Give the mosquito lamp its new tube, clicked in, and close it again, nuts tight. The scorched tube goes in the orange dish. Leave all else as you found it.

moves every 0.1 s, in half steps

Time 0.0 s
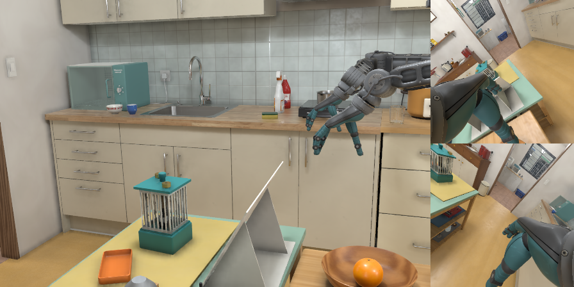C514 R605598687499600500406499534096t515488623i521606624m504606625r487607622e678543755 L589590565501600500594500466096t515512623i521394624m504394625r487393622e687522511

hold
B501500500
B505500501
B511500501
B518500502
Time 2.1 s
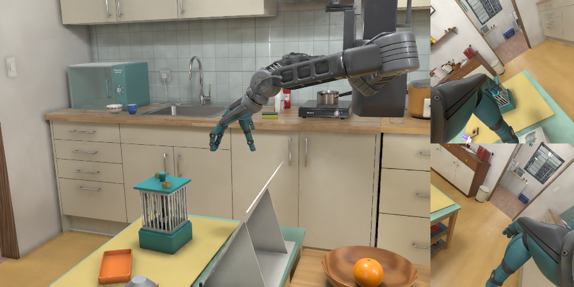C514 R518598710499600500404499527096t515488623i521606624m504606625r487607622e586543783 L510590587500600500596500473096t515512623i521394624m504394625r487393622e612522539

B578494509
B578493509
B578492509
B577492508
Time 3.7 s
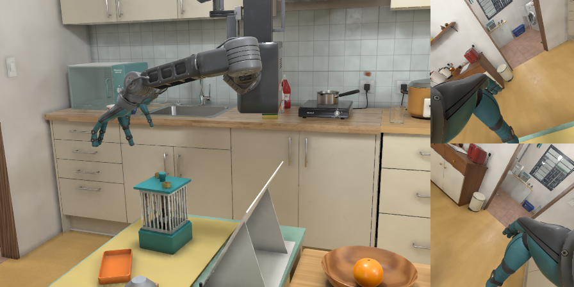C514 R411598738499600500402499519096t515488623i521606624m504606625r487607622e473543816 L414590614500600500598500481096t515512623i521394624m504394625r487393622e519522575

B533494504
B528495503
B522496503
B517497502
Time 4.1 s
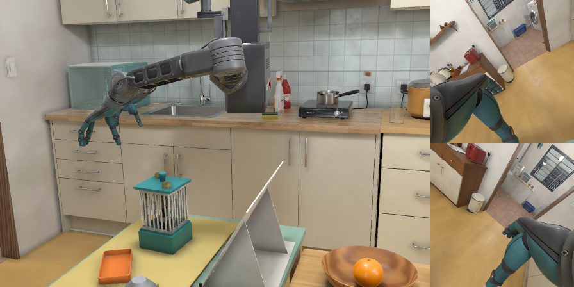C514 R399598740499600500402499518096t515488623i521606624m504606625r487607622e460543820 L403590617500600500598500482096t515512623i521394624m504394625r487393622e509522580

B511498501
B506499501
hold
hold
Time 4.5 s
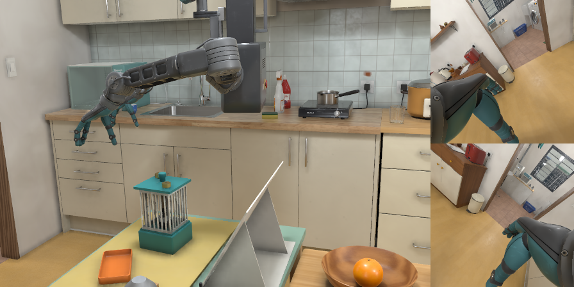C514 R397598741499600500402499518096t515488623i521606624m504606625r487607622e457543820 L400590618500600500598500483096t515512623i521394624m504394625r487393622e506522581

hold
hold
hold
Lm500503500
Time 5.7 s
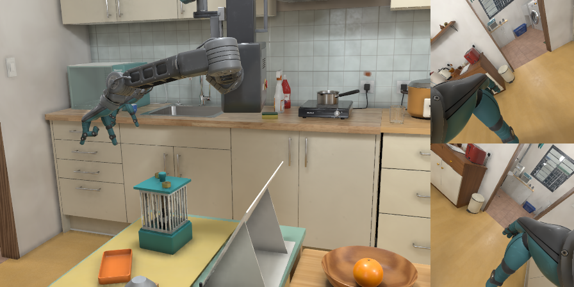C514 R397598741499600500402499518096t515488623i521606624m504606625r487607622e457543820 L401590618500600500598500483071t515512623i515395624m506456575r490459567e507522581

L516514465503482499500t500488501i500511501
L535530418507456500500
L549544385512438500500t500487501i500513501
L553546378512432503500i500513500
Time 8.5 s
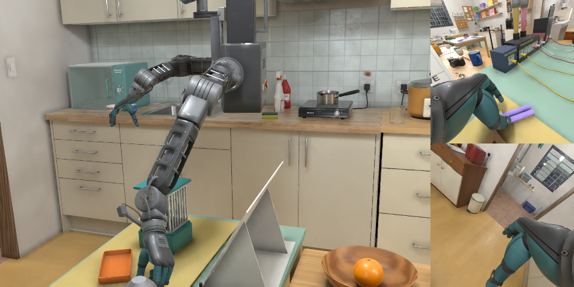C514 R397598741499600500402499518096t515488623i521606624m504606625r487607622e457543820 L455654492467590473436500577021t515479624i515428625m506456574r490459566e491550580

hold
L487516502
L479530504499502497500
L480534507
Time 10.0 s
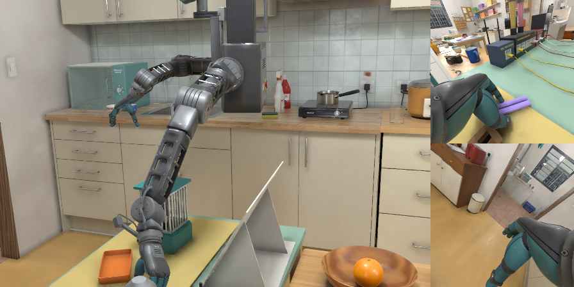C514 R397598741499600500402499518096t515488623i521606624m504606625r487607622e457543820 L452662492468591473436501577016t515475624i515431625m506456574r490459566e484557583

Lt500496500i500505500
Li500505500
Lt500497500i500505500
Lt500499500i500503499
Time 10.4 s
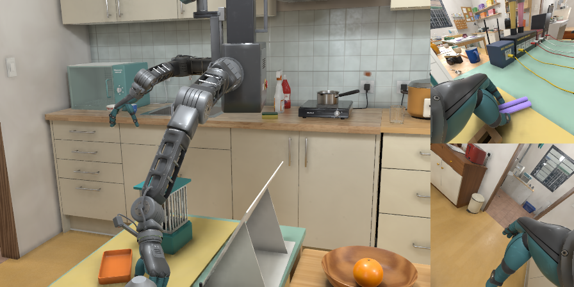C514 R397598741499600500402499518096t515488623i521606624m504606625r487607622e457543820 L453662492468591473436501577012t515473624i515435626m506456574r490459566e484557583

Lt500494499i501507498m500500498r500500498
Lt500490497i501510497m500500497r500500497
Lm500500497
Lt500490497i501510497m500500497r500500497
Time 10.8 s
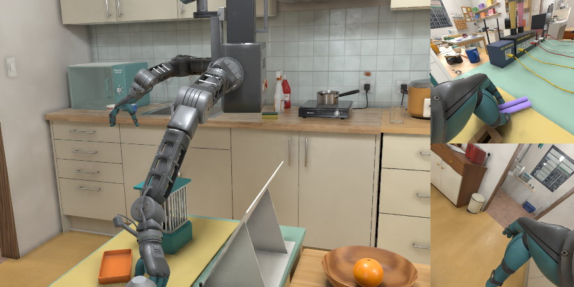C514 R397598741499600500402499518096t515488623i521606624m504606625r487607622e457543820 L452662493468591473436501577011t515472624i515435625m506456572r490459563e484557583

Lt501490498m500500497r500500497
L500498500m500500497
L500488500m500500497r500500497
L500476500
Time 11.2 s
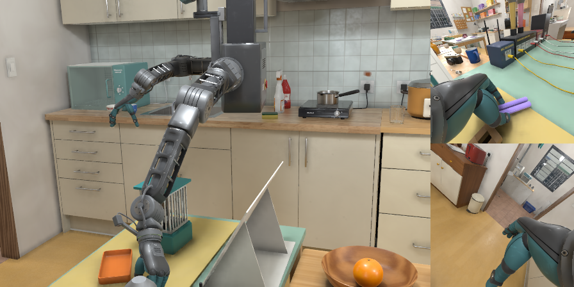C514 R397598741499600500402499518096t515488623i521606624m504606625r487607622e457543820 L452660493468591473436501577011t515472624i515436625m506456568r490459560e484556582

L501466498m500500497r500499497
L501462498
L500470500m500500497r500499498
L500480500
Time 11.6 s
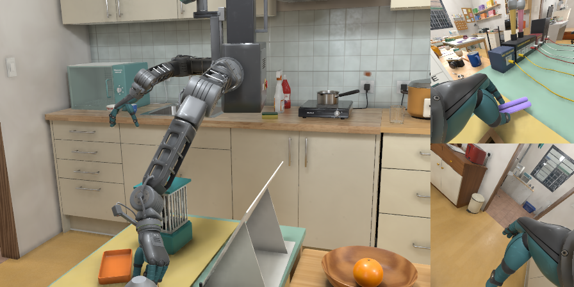C514 R397598741499600500402499518096t515488623i521606624m504606625r487607622e457543820 L452654493468591473436501577011t515472624i515436625m507456565r490458557e490550580

Lm500499498r499499499
hold
hold
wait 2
L527462502502522501500e561452487
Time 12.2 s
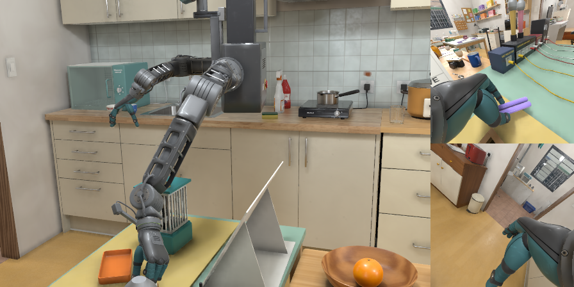C514 R397598741499600500402499518096t515488623i521606624m504606625r487607622e457543820 L452653492468591473436501577011t515472624i515436625m507455563r489457556e491549580

L551424507502546501500e611416485
L572398508500560500500
L566402518500566500500
L563408535501570503500
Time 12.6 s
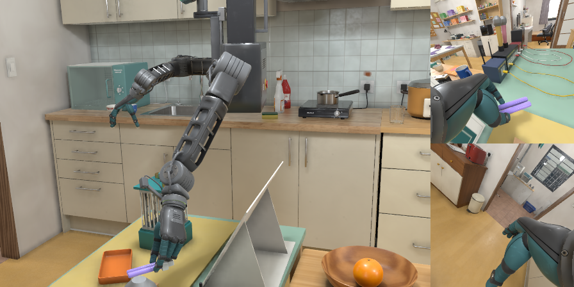C514 R397598741499600500402499518096t515488623i521606624m504606625r487607622e457543820 L464636495461591486469501595011t515472624i515436625m507455563r489457556e514531579

L564418549502576501500
L565430566502580501500
L562444581502584501500
L554462597503582502500
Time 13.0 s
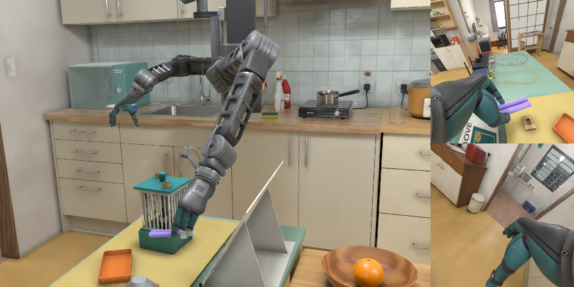C514 R397598741499600500402499518096t515488623i521606624m504606625r487607622e457543820 L476621508459591509523501597011t515472624i515436625m507455563r489457556e535519586

L549476606502580501500
L543486612502580501500
L541492615502578501500
L539494614502578501500
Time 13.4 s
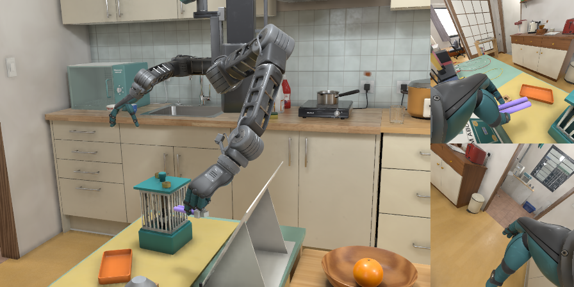C514 R397598741499600500402499518096t515488623i521606624m504606625r487607622e457543820 L485617531470591529571500571011t515472624i515436625m507455563r489457556e546515593

L539496614503578499500
L541500615503580499500
L541504615503582499500e494484503
L544512614502584501500e469476493
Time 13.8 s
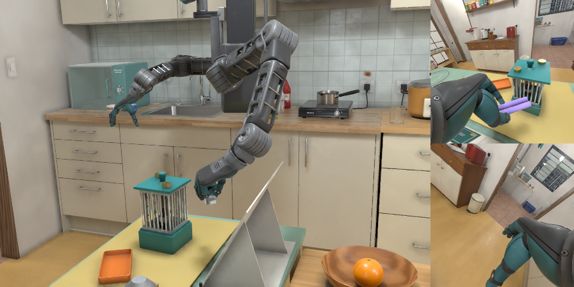C514 R397598741499600500402499518096t515488623i521606624m504606625r487607622e457543820 L494617555491591541597500522011t515472624i515436625m507455563r489457556e548512596

L545518613502584501500e460476488
L545528608503584499500e466488487
L546538606503584499500
L539550600503576499500
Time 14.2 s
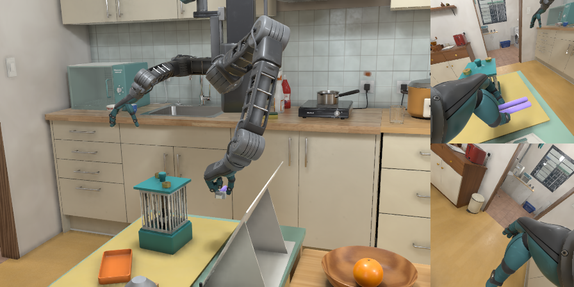C514 R397598741499600500402499518096t515488623i521606624m504606625r487607622e457543820 L504623577515591539594500465011t515472624i515436625m507455563r489457556e541509593

L525562591500564500500
L505572577500546500500
L489578561501528498500
L476580544501510498500e474558469
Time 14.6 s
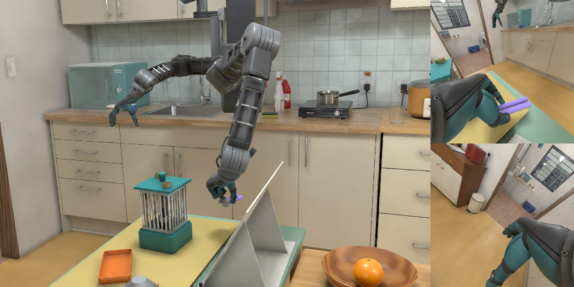C514 R397598741499600500402499518096t515488623i521606624m504606625r487607622e457543820 L507637593527591532576500435011t515472624i515436625m507455563r489457556e534514588

L467578532500498500500e477562472
L464576525500492500500e473560475
L466568522500492500500e471556478
L472550516499494502500
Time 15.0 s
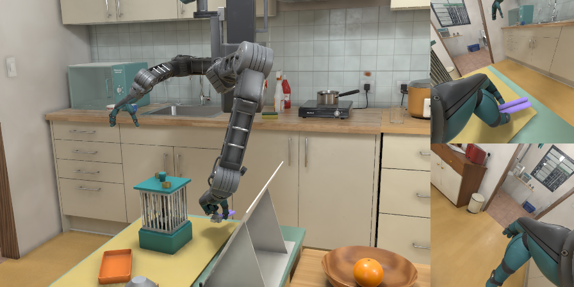C514 R397598741499600500402499518096t515488623i521606624m504606625r487607622e457543820 L500653599527590534578501438011t515472624i515436625m507455563r489457556e528527582

L483532509497496501500
L494516503
hold
hold
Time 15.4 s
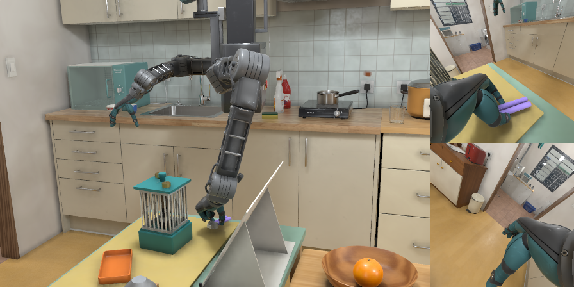C514 R397598741499600500402499518096t515488623i521606624m504606625r487607622e457543820 L498657601526591533579500439011t515472624i515436625m507455563r489457556e526531581

L500498500
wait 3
L500508500
L503518499
L503520499
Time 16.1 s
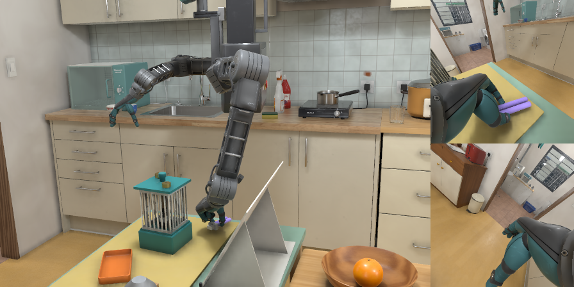C514 R397598741499600500402499518096t515488623i521606624m504606625r487607622e457543820 L498659600526591533579500439011t515472624i515436625m507455563r489457556e526532581

L502518501
L500512500
L500508500
hold
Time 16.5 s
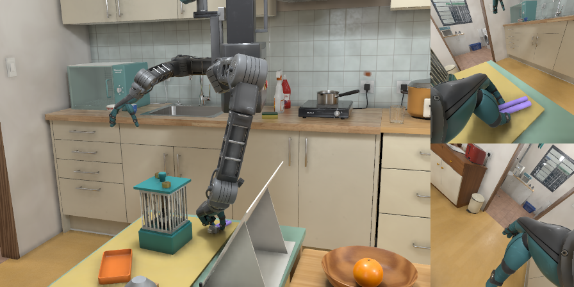C514 R397598741499600500402499518096t515488623i521606624m504606625r487607622e457543820 L498661601526591533579500439011t516472624i515436625m507455563r489457556e525534580

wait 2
L500504500t500495499i501504499
Lt501500500i500500501
Lt500502500i500498500
L502504501t500504500i500496500
Lt499507500i500493499m500500502r500501502
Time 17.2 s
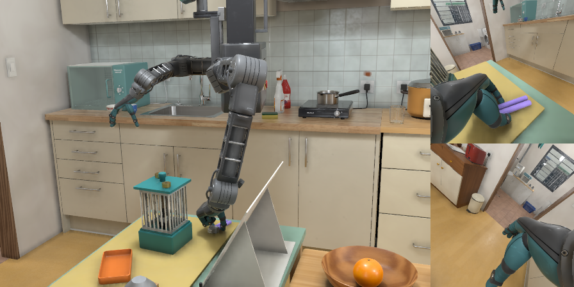C514 R397598741499600500402499518096t515488623i521606624m504606625r487607622e457543820 L498662600526591533579500439015t516475624i515433625m507455563r489457556e524535580

L500498500t499507500i500493500m500501506r500501505
L500480500m500500506r501502506
L503460499t499503500m500500506r501501506
L509450496t499500500m500501505r500501505
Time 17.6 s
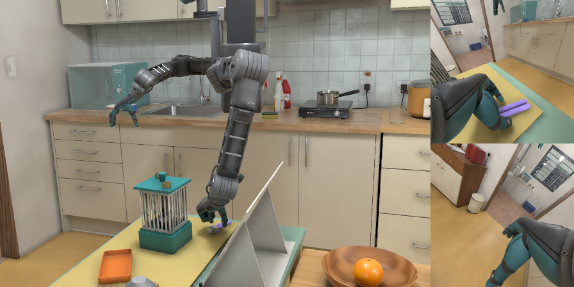C514 R397598741499600500402499518096t515488623i521606624m504606625r487607622e457543820 L499657600526591533579500439025t515481624i515426625m507456570r490460563e526531581

L515450495m500501504e530460516
L514460496t500499500i500501500r500500502
L511474497m500500501
L505488499
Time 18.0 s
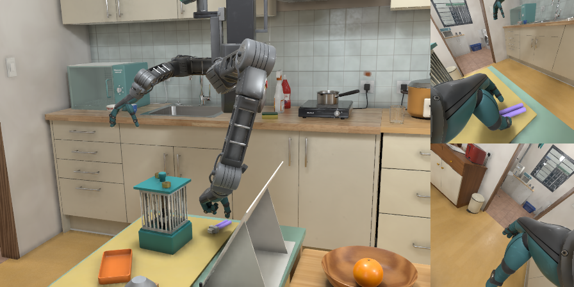C514 R397598741499600500402499518096t515488623i521606624m504606625r487607622e457543820 L501649600526591533579500439023t515480624i515427625m507457574r490460566e531524584

L501496498
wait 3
Rm500499500
Ri498500500m500485500r500492501
Ri496500500m500453485r500462496
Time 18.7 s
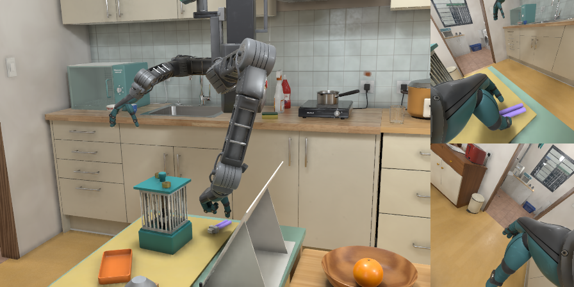C514 R397598741499600500402499518096t515488623i521606624m504602625r487605622e457543820 L501649599526591533579500439023t515480624i515427625m507457574r490460566e531524584

Ri495500500m501445465r502437471
Rm502459453r502447450
Ri498500500m502483465r503473454
Rm501495483r501496473
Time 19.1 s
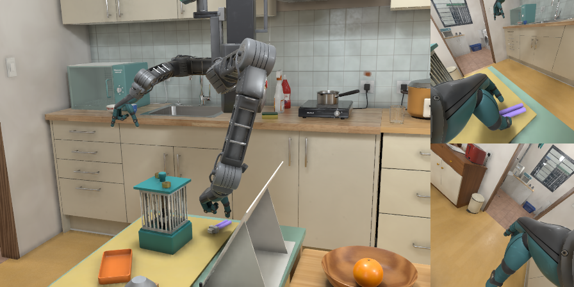C514 R397598741499600500402499518072t515488623i516604624m506545580r490540577e457543820 L501649599526591533579500439023t515480624i515427625m507457574r490460566e531524584

hold
Rr500501496
R501500514500526500500t500511501i500489501 L506482497
R504498540500570500500 L516450489500498500500
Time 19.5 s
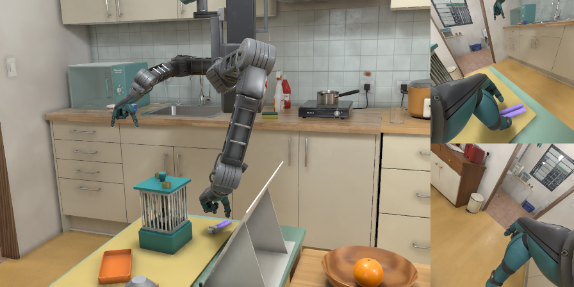C514 R397598742499600500403499524068t515490624i515602625m506543575r490540567e457543820 L501648599526591533579500439023t515480624i515427625m507457574r490460566e531523584

R507498560501604498500t500514501i500487501 L525424482
R509498568501616498500t500512500i500487500e482480459 L526414480499496502500e515460523
R508498570503620499500t500513500i500487500e483440455 L522414483498494503500e537434543
R507496571504620500500t500513500i500488500e487412448 L519414483495492504500e528430547
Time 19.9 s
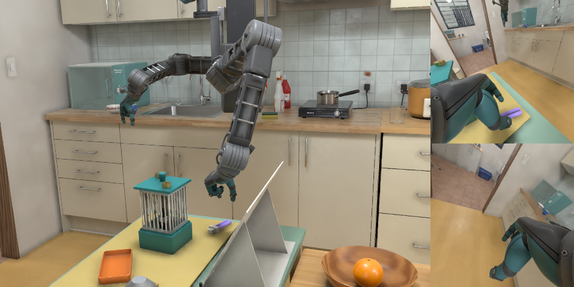C514 R398598755500600499447500585041t515508624i515584625m506543575r490540566e454538813 L506632595524591533581500441023t515480624i515427625m507457574r490460566e537509591

R507496571503620499500t500512500i500488500e494410448 L517414482494490503500e506424548
R505494570503620499500t500510500i500490500e497442461 L512414479494490503500e484422546
R504492568503616499500t500508500i500495500e498480480 L508416479492488505500e479426548
R506496561501606498500t500502500i500497500e499498495 L507422483493486508500e448426541
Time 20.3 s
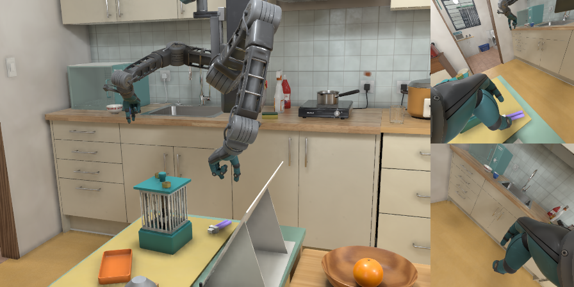C514 R400598769500600500528500596022t515521624i516572625m506543575r490540566e453526806 L509614591519594529585499447023t515480624i515427625m507457574r490460566e536493602

R506496557501598498500t500503500e502496501 L505428484491486507500e398424530
R505496554502594501500t500506499i500491499m500500499r500500499e504496509 L502430485490486506500e357434525
R504496556502594501500t500501500i500499500e506508522 L499432483490484506500e341454525
R507498560500598500500e510518538 L500430484489484507500e341476525
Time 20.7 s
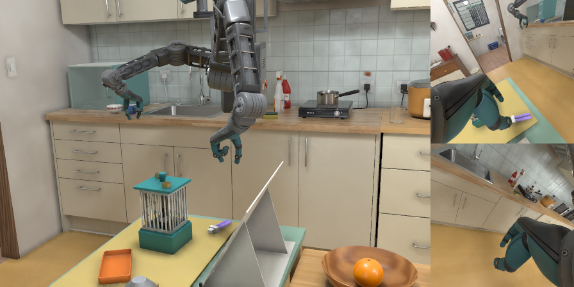C514 R401597780500600501583500556015t515525624i516567625m506543574r490540566e453526808 L509599588512596524590500457023t515480624i515427625m507457574r490460566e511480608

R506498564498608499500t500498500 L501428482487484506500e347496523
R507496567500614500500i499502500m500500501r500500501 L500436484490484506500e375510519
R508498570501618498500 L499454490494488503500e417516511
R509498571501618498500 L500474496496494502500e456510507
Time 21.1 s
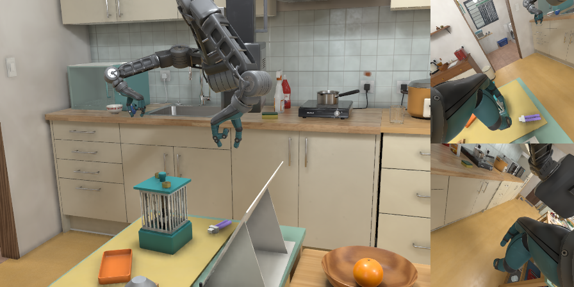C514 R403596794500600500598500480019t515523624i515570625m506543574r490540566e458530821 L508586584506598517594500466023t515480624i515427625m507457574r490460566e485480612

R508498570500618500500 Le483504501
R508496570500618500500
R508496570500618500500
R508498570500618500500
